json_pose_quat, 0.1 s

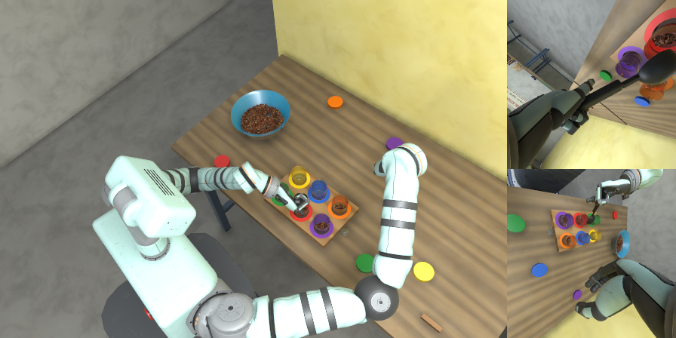R 617 -216 328, 61 -20 -77, -23 88 -41, 26, tips 13 20 104, 17 59 105, 4 59 105. L 462 -63 214, 92 -34 -19, 39 81 44, 0, tips 55 -80 66, 19 -34 51, 4 -35 46. Base. Camera 58 -500 1292, 26 49 -83, 76 -63 -13
{"right": {"position": [0.617, -0.216, 0.328], "rotation": [0.299, -0.181, 0.922, -0.166], "gripper": 0.026, "thumb": [0.013, 0.020, 0.104], "index": [0.017, 0.059, 0.105], "middle": [0.004, 0.059, 0.105]}, "left": {"position": [0.462, -0.063, 0.214], "rotation": [0.634, 0.306, 0.709, 0.037], "gripper": 0.000, "thumb": [0.055, -0.080, 0.066], "index": [0.019, -0.034, 0.051], "middle": [0.004, -0.035, 0.046]}, "base": [0.000, 0.000, 0.000]}

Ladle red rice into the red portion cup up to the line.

{"right": {"thumb": [0.012, 0.020, 0.105]}, "left": {"position": [0.472, -0.041, 0.233], "rotation": [0.632, 0.285, 0.719, 0.043], "thumb": [0.054, -0.080, 0.067], "index": [0.020, -0.036, 0.048], "middle": [0.004, -0.039, 0.044]}}
